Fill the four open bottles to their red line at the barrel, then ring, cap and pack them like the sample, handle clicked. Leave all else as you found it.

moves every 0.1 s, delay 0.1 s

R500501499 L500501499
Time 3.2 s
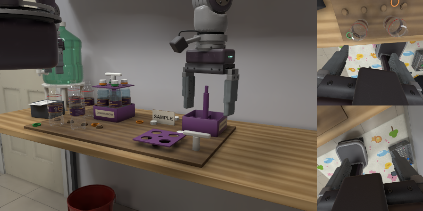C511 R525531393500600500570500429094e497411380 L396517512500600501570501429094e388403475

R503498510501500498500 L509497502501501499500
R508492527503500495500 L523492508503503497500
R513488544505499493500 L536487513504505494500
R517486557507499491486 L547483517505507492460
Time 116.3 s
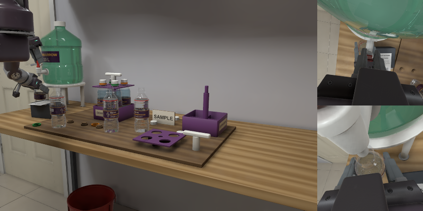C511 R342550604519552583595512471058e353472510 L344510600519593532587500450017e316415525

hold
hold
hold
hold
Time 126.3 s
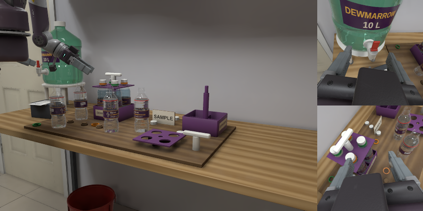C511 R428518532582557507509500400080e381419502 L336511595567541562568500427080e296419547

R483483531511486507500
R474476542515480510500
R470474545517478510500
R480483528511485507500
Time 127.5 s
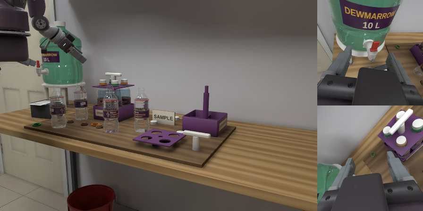C511 R407502564546562564550541424074e383405487 L336511595567541562568500427080e297419547

R452489526503472516500
R460499512496476514497
R471506502491481510500
R489516492484489504497
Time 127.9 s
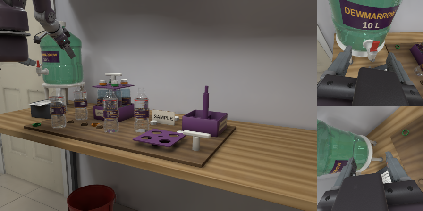C511 R388499575504566575564556447068e387406484 L336511595567541562568500427080e297419547

R501522484479494500500
R506523479477497498497
R506525474477499498500
R511528472477499496497e506527510 Le507504505
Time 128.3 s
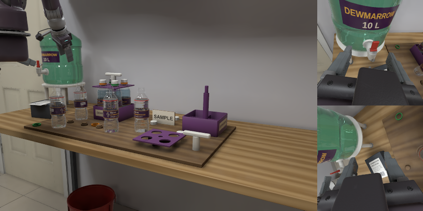C511 R389506570498585553569540439062e389399494 L336511595567541562568500427080e296419548

R520527480480498492500
R526523486483497488497
R538515512494498484500
R544518534504499481497
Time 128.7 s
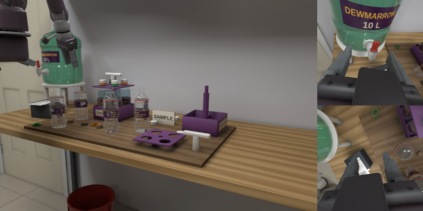C511 R400515566511594532573513433056e391412496 L336511594567541562568500427080e297419547

R538522542508499482500
R531528539509499485497
R523539529508499489500
R515550519507500492500
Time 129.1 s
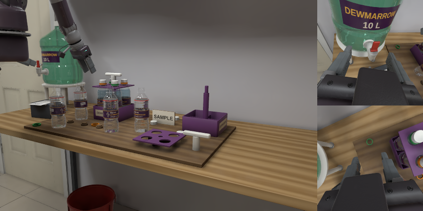C511 R416527584532586540576502435050e393432506 L336512595567541562568500427080e297419547

R509557511505500495500
R504557505503499497500
R501549500
R499536497502499500497
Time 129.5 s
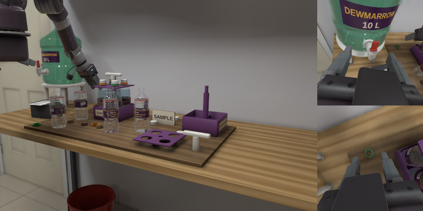C511 R420551590537582543576499435050e394457510 L336511595567541562568500427080e297419547

R498518495
R498505495
hold
hold
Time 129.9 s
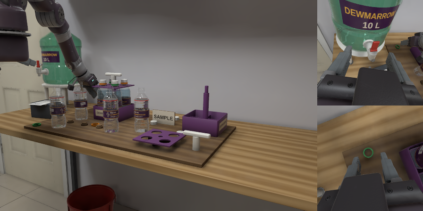C511 R420557590537582544577500436047e394461510 L336511595567541562568500427080e296419547

hold
hold
hold
hold
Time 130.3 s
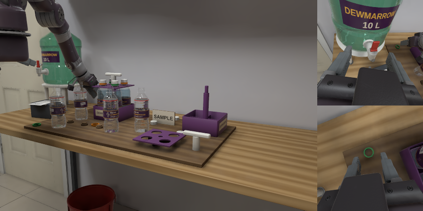C511 R420558590537582544577500436047e394461510 L336511595567541562568500427080e297419547

hold
R500500495
R502500494
hold
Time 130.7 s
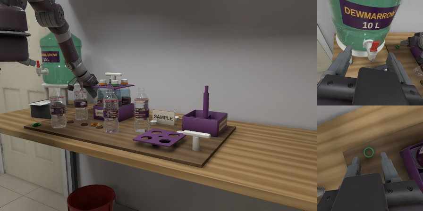C511 R420558590537582544577500436047e394461510 L336511595567541562568500427080e297419547

hold
R500501497
R501514502
R502526508501500499500
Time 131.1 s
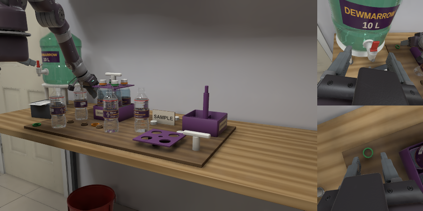C511 R421558590537582544577500436047e394465511 L336511595567541562568500427080e297419547

R504528509
R505524506501500500500
R505518503
R504513500
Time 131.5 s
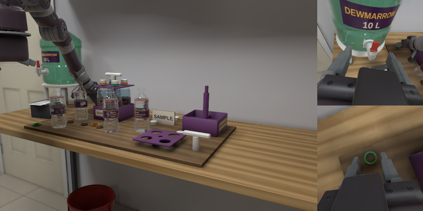C511 R423571596538582544576500436047e395479514 L336511595567541562568500427080e297419547

R503507497
R501502493500500500500
R500499492
hold
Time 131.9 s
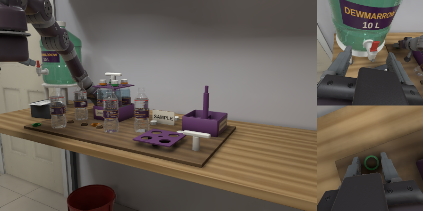C511 R424574598537582544577500436047e396484514 L336511595567541562568500427080e296419547

hold
R500497491501500500483
hold
hold
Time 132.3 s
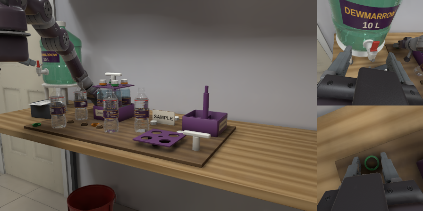C511 R424574598537581545577500436033e396484514 L336511595567541562568500427080e297419547

hold
hold
R500497491500500500495
hold
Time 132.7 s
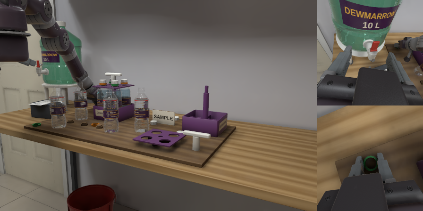C511 R424574598537581544577500436033e396484514 L336511595567541562568500427080e297419547

hold
R497488485501502500500
R494479479501503500500
R495468472500508501500
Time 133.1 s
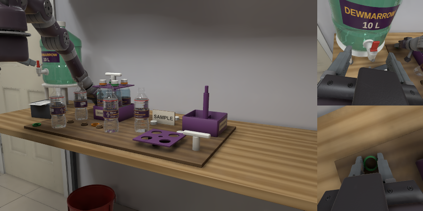C511 R424572596538581545576501435033e395478513 L336511595567541562568500427080e296419547

R499459464500516503500
R501453459500520504500
R502451457499522505500
R502451458499523505500
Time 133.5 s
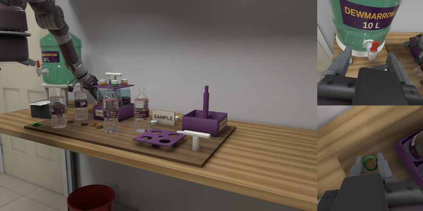C511 R423554582543583537559505420033e393454506 L336511595567541562568500427080e296419547

R502451458499523505500
R503452458499523505500
R503452456499523505500
R505455453499524506500
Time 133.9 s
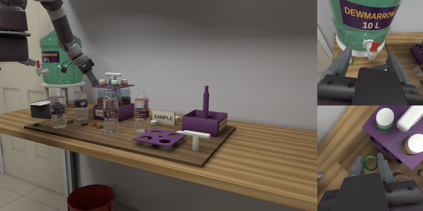C511 R424533565546586522529509405033e392432496 L336511595567541562568500427080e296419547

R509460449498526506500
R513468445498527506500
R517476442499528506500
R522487441499528507500
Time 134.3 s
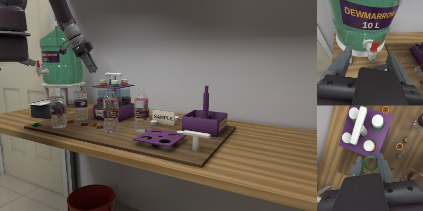C511 R428517544543590505491510401033e395416484 L336511595567541562568500427080e297419547

R525496441499528507500
R528505441499526506500
R530513444499524505500
R530517446499523504500
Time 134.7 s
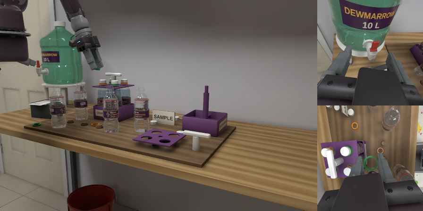C511 R439517519532594490452507413033e402412474 L336511595567541562568500427080e296419547

R529518448499522504500
R527516454500519504500
R521514462500515503500
R513509476500510501500
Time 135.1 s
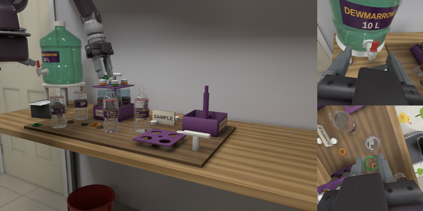C511 R451524499521596481428502431033e411414470 L336511595567541562568500427080e296419547

R505503489
hold
hold
hold
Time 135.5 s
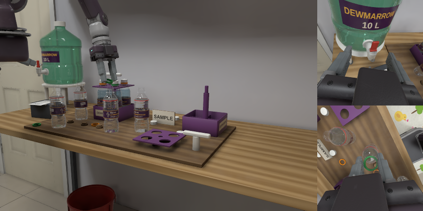C511 R453525495519596480424501436033e412415470 L336511595567541562568500427080e297419547

R501501498499500500500
R503502497
R504503498499500501500
R502505498
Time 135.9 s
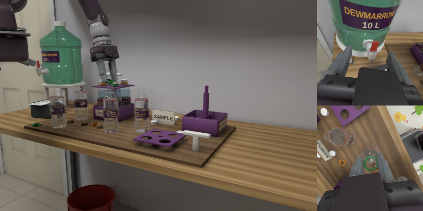C511 R454526495519596479424500436033e414416471 L336511595567541562568500427080e297419547

R500506498
R499506497
R499505497
R499505498
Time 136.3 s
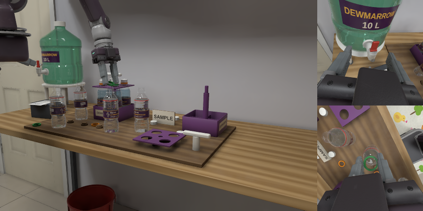C511 R454528495518596478424499436033e415417471 L336511595567541562568500427080e297419547

R499504499
R498502500
R498501500
R498501500
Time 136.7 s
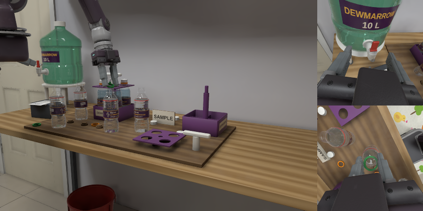C511 R454530495518596478424500435033e415418472 L336511595567541562568500427080e297419547

R498501500497500497500
R498501500493500493500
R498502499490500491500
R499502499490500491500
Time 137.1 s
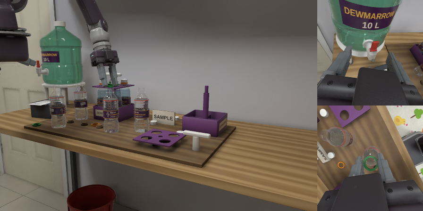C511 R453530496524593471424500435033e413421476 L336511595567541562568500427080e297419547

R499502499490500491500
R499501497501500500500 L500500498
hold
hold
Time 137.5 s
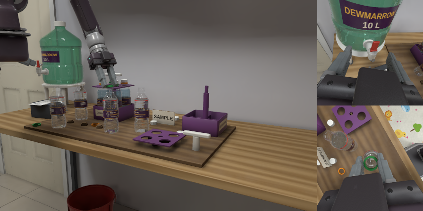C511 R453530496529589466424500436033e412422477 L336511595567541562568500427080e297419547

R500500498
hold
hold
R500490497501500501500
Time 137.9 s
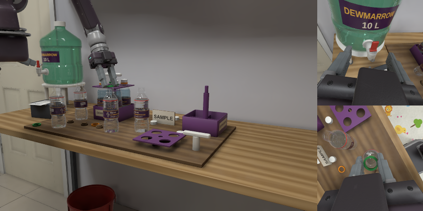C511 R453530496529590466424500436033e412422477 L336511595567541562568500427080e297419547

R500481496503500503500
R501483495507500507500
R502490494511500510500
R503496495508500507500
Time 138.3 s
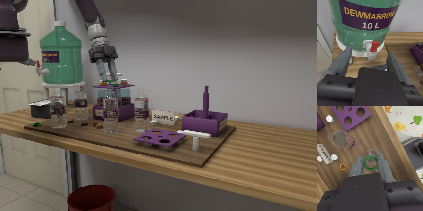C511 R454524495522594474424500435033e412415470 L336511595567541562568500427080e297419547

hold
hold
hold
hold
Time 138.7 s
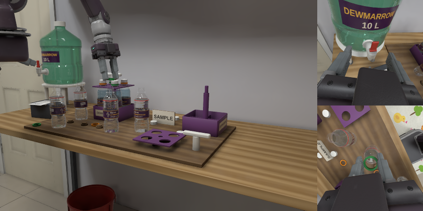C511 R455524495519596478424500435033e413414470 L337511595567541562568500427080e297419547

hold
R498500497
R498500497
hold
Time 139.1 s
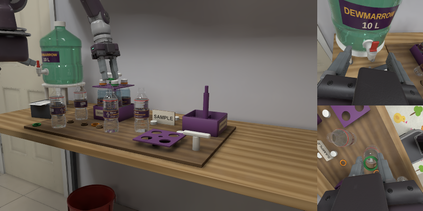C511 R454523494519596478424500435033e413414469 L336511595567541562568500427080e297419547

hold
R499502498
R500504498
R500505498
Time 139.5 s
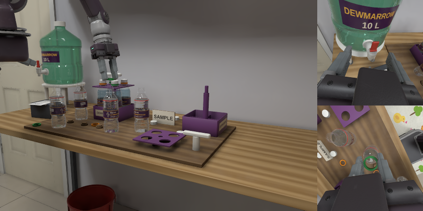C511 R454524494519596478424500435033e413414470 L336511595567541562568500427080e297419547

R500506498
R499506498501500501500
R499506498
R500506498
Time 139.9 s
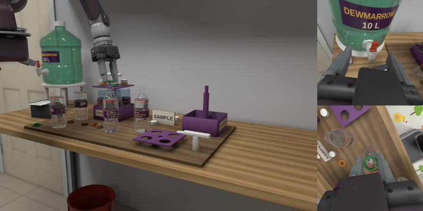C511 R454526495518596479424500435033e414416471 L336511595567541562568500427080e297419547

R500506498
R499506498
R499505498
R499504499
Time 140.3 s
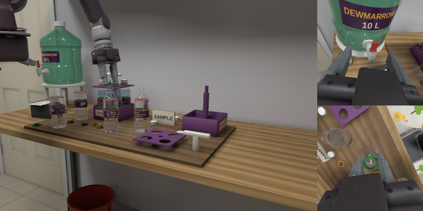C511 R454529494518596479424500436033e415417471 L336511595567541562568500427080e297419547

R498502500
R498500500
R498500500
R498501499496501497500
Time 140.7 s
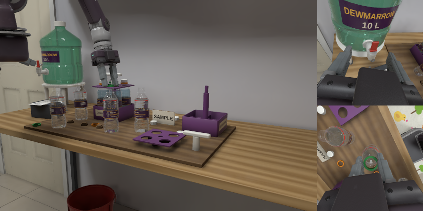C511 R454530495518596479424500435033e415418472 L336511595567541562568500427080e297419547

R498501499492501493500
R499501500490500491500
R499502500489499490500
R499503499490500491500
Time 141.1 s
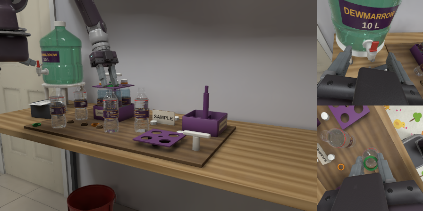C511 R453530496527591467423499436033e412422478 L336511595567541562568500427080e297419547

R499504498492500492500
R499501498501500501500 L500500498
R499499497504500504500
hold
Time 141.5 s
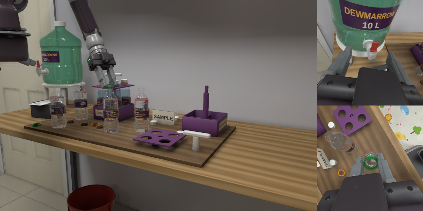C511 R453530496532587462423500436033e412423479 L336511595567541562568500427080e297419547

R500500497
hold
hold
R499493498499500499500
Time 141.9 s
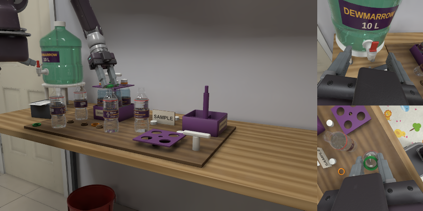C511 R453530496531587462423500436033e412423479 L337511595567541562568500427080e297419547

R499486497500500500500
R500486496504500503500e507489502 Le507504504
R502490495508500507500
R503493496511499509500
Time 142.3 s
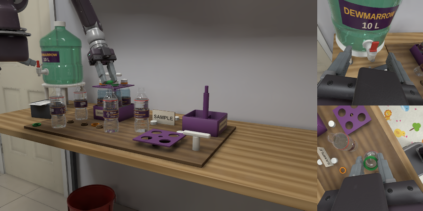C511 R453525496529589465423500436033e412417476 L336511595567541562568500427080e297419547

R502495496511499509500
R501497496507500506500
hold
hold
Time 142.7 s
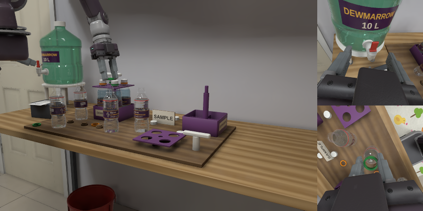C511 R454523495519596478424500435033e413413471 L337511595567541562568500427080e297419546

hold
hold
hold
R500503498
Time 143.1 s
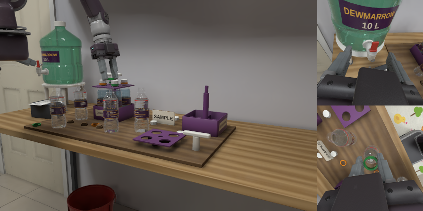C511 R454523495519595477424500435033e413413471 L337511595567541562568500427080e297419546

R500505498501500501500
R500506498
R499506498
R499506498
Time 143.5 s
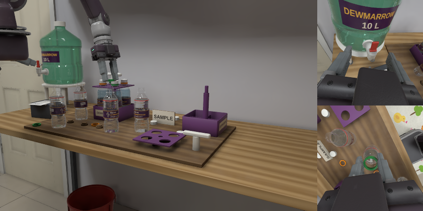C511 R454526495518596478424500435033e415414471 L337511595567541562568500427080e297419547

R500506498
R500506498
R499506498
R499506498
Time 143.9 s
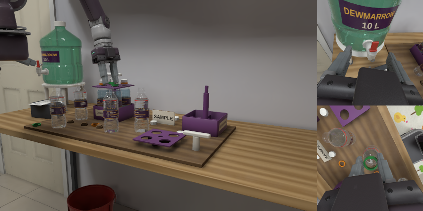C511 R454528495518596478424500435033e415416472 L337511595567541562568500427080e297419546

R499505498
R499502499
R498501500
R498500500
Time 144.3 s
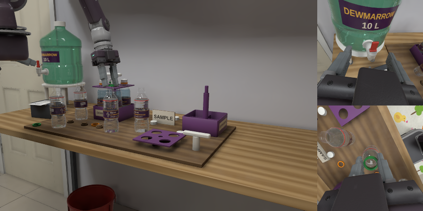C511 R454530495518596478424500435033e415417473 L337511595567541562568500427080e297419546

R498500500499501499500
R498501500494501495500
R498502499490500491500
R499502499490500490500
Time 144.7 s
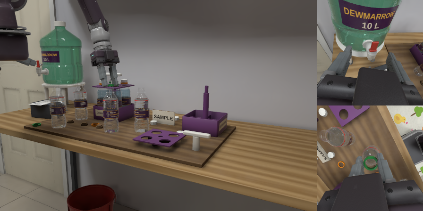C511 R453530496523593472423499436033e414419476 L337511595567541562568500427080e297419546

R499502499490500491500
R499502499491500492500
R499501497502500502500 L500500498
hold
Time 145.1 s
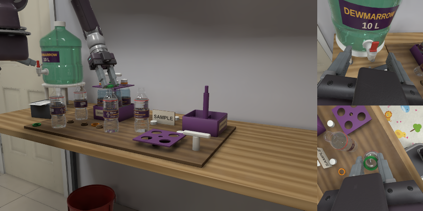C511 R453531496533586460423500436033e412423480 L337511595567541562568500427080e297419546

hold
hold
hold
hold
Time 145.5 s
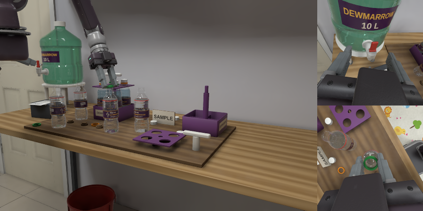C511 R453531496529589465423500436033e413422479 L337511594567541562568500427080e297419546

R500493498
R500486497501500500500
R500486496504500503500
R501489496506500506500
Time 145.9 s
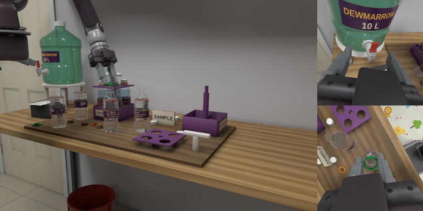C511 R453527496529589466423500436033e412418476 L337511595567541562568500427080e297419546

R502492496508500508500
R502494496509500508500
R501496496507500505500
hold
